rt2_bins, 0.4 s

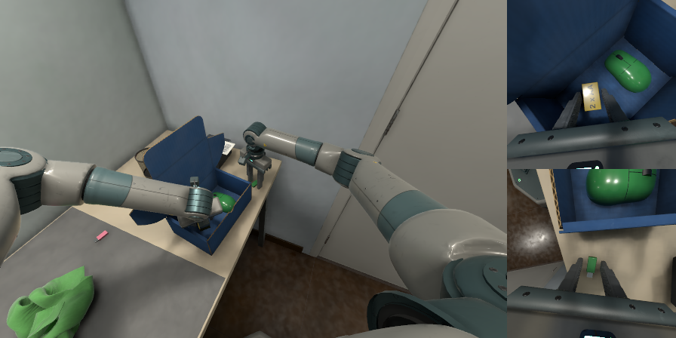R 695 -231 13, 0 0 -100, 88 48 0, 43. L 577 18 26, 41 5 -91, 12 -99 0, 50. Base. Camera 134 -28 694, 67 -23 -71, -33 -94 0

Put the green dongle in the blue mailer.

0 128 128 134 128 129 132 255 128 128 134 128 128 128 156 128 128 128
